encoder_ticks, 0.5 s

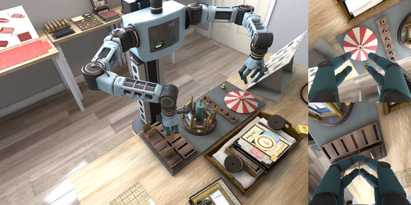R joints 89 53 -96 97 -91 83 -118, 498 -252 147, 0 0 -100, 95 -32 0, 0, tips 19 -7 130, 19 6 130, -19 5 131, -19 -7 130. L joints 85 56 -84 98 -93 92 -72, 495 269 188, 0 0 -100, -40 -92 0, 36, tips 19 26 131, 19 -26 131, -19 -26 131, -19 26 131. Torso joints 683. Base. Camera 932 -556 870, -62 34 -71, 54 84 -7
3065,2653,950,3147,1010,2993,708,0,19,-7,130,19,6,130,-19,5,131,-19,-7,130,3017,2689,1091,3161,995,3095,1228,36,19,26,131,19,-26,131,-19,-26,131,-19,26,131,683,0,0,2048

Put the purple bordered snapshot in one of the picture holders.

3119,2506,976,3116,1058,3053,1388,0,19,5,125,19,-11,121,-19,-13,121,-19,10,121,3015,2689,1090,3161,993,3092,1228,36,19,26,131,19,-26,131,-19,-27,131,-19,26,131,684,0,0,2048
